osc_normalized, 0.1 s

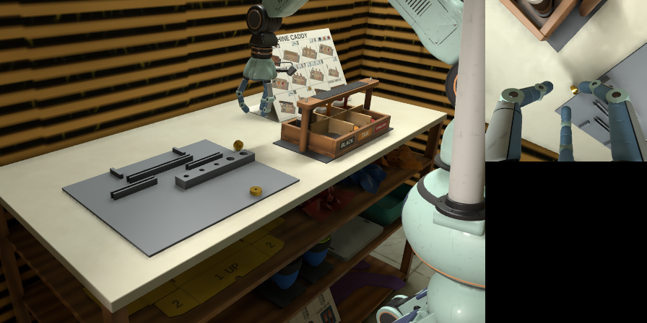R 556 14 119, 0 5 -100, -29 96 5, 47, tips 0 -32 147, 27 16 147, -27 16 146. Base. Camera -284 920 527, 64 -64 -43, -70 -71 2

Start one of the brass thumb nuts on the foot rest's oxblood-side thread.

[0.009, 0.033, -0.041, -0.011, 0.009, -0.074, 0.33, 0.000, 0.000, 0.000, 0.000, 0.000, 0.000, 0.000, 0.000, 0.000, 0.000, 0.000, 0.000]
